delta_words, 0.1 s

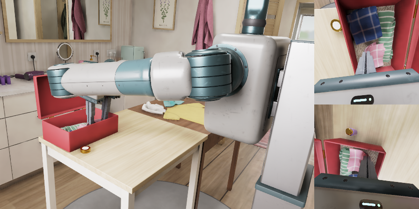R -239 451 1180, -11 99 0, 83 10 -54, 2. L -292 449 1106, -4 99 12, -83 -10 55, 3. Base. Camera 534, 2 30 95, 100 -7 0

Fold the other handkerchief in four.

R right 8 down 16 near 5 tipnear 1 tipright 2 close 2 L right 10 down 15 near 5 tipnear 1 tipright 2 close 3 B500500500
